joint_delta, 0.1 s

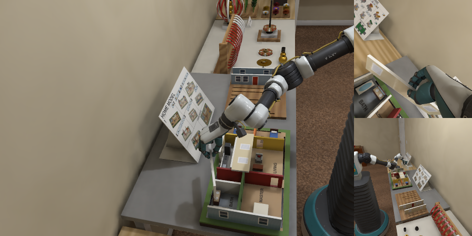R joints 13 59 72 23 -72 60, 400 -725 229, 1 -4 -100, 33 -94 4, 3, tips 16 39 124, 24 57 124, 8 56 124, -10 40 61, -21 40 55. Torso joints 449. Base. Camera 1205 -532 1078, -73 -28 -62, -26 96 -12

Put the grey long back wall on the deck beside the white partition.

R541453470393473552497t502523490i498490496m498489495r500500500l501499501 B500500500
